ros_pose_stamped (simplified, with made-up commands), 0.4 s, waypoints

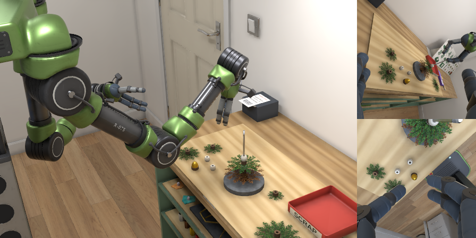R 626 -21 235, -19 8 -98, -65 -76 6, 30, tips 0 -24 146, 12 23 147, -12 23 147. L 448 289 222, 81 -54 -22, -19 -60 77, 126, tips 0 75 145, 12 -74 147, -12 -74 147. Base. Camera -57 -1266 1005, 34 81 -48, 91 -41 -6
right_pose: {position: {x: 0.6265, y: -0.0209, z: 0.2346}, orientation: {x: -0.933, y: 0.346, z: 0.100, w: 0.003}}
right_gripper: {position: 0.0296}
right_thumb: {thumb_x: 0.0000, thumb_y: -0.0238, thumb_z: 0.1458}
right_index: {index_x: 0.0115, index_y: 0.0230, index_z: 0.1467}
right_middle: {middle_x: -0.0115, middle_y: 0.0228, middle_z: 0.1468}
left_pose: {position: {x: 0.4477, y: 0.2887, z: 0.2222}, orientation: {x: 0.770, y: 0.130, z: 0.457, w: 0.425}}
left_gripper: {position: 0.1261}
left_thumb: {thumb_x: 0.0000, thumb_y: 0.0752, thumb_z: 0.1454}
left_index: {index_x: 0.0115, index_y: -0.0741, index_z: 0.1465}
left_middle: {middle_x: -0.0115, middle_y: -0.0741, middle_z: 0.1465}
base: {forward: 0.0000, left: 0.0000, turn_left: 0.000}

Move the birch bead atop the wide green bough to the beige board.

right_pose: {position: {x: 0.6556, y: -0.1080, z: 0.2541}, orientation: {x: -0.914, y: 0.380, z: 0.142, w: 0.002}}
right_gripper: {position: 0.0295}
right_thumb: {thumb_x: 0.0000, thumb_y: -0.0234, thumb_z: 0.1457}
right_index: {index_x: 0.0115, index_y: 0.0231, index_z: 0.1466}
right_middle: {middle_x: -0.0115, middle_y: 0.0229, middle_z: 0.1468}
left_pose: {position: {x: 0.4477, y: 0.2882, z: 0.2223}, orientation: {x: 0.770, y: 0.130, z: 0.457, w: 0.425}}
base: {forward: 0.0001, left: 0.0000, turn_left: 0.000}
